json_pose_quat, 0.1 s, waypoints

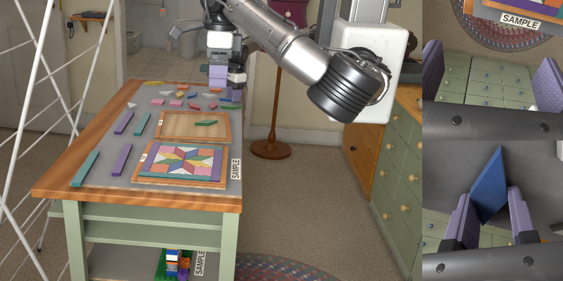R 346 -304 884, 0 0 -100, 50 -86 0, 31. L 419 368 1156, 0 0 -100, 0 -100 0, 94. Base. Camera 431 1311 1419, 0 -91 -41, -100 -2 5
{"right": {"position": [0.346, -0.304, 0.884], "rotation": [0.000, -0.965, -0.261, -0.002], "gripper": 0.031}, "left": {"position": [0.419, 0.368, 1.156], "rotation": [0.000, -1.000, 0.000, 0.000], "gripper": 0.094}, "base": [0.000, 0.000, 0.000]}

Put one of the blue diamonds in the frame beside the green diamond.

{"right": {"position": [0.346, -0.304, 0.890], "rotation": [0.000, -0.964, -0.265, -0.003], "gripper": 0.027}, "left": {"position": [0.419, 0.369, 1.156]}}
